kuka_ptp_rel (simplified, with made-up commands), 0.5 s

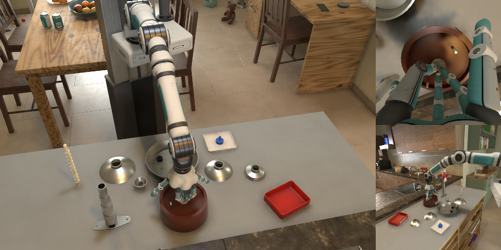R joints 16 74 47 0 59 -1, 753 -192 101, 0 0 -100, 97 -25 0, 5, tips 0 -11 146, 101 -33 139, 6 8 147, -6 8 147, -101 -33 139. Torso joints 839. Base. Camera 1387 -552 1096, -64 38 -67, 52 86 0

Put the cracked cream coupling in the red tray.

PTP_REL {A1 0.02, A2 -1.13, A3 0.73, A4 0.00, A5 0.39, A6 -0.02}
GRIP(0.0)
SET_little({little_x 8.1, little_y 2.4, little_z 4.6})
